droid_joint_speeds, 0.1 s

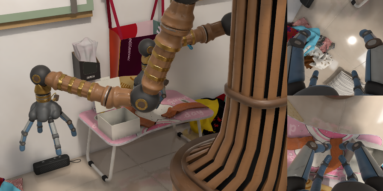R joints 14 53 -97 89 52 -84 20, 544 106 364, 0 -1 -100, 52 86 -1, 42, tips 0 -31 179, 31 0 179, 0 31 179, -31 0 179. L joints 26 16 19 89 -5 -104 45, 511 612 348, 0 0 -100, 0 -100 0, 195, tips 0 110 179, 110 0 179, 0 -110 179, -110 0 179. Torso joints 14. Base. Camera -1020 1071 1197, 79 -47 -39, -52 -85 -2

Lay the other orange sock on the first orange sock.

[-0.06, -0.12, -0.04, -0.28, -0.10, 0.19, -0.12, 0.79, 0.000, 0.000, 0.000, 0.000, 0.000, 0.000, 0.000, 0.000, 0.000, 0.000, 0.000, 0.000, 0.00, 0.00, 0.00, -0.01, 0.00, 0.00, 0.00, 0.00, 0.000, 0.000, 0.000, 0.000, 0.000, 0.000, 0.000, 0.000, 0.000, 0.000, 0.000, 0.000, -0.002, 0.000, 0.000, 0.00]
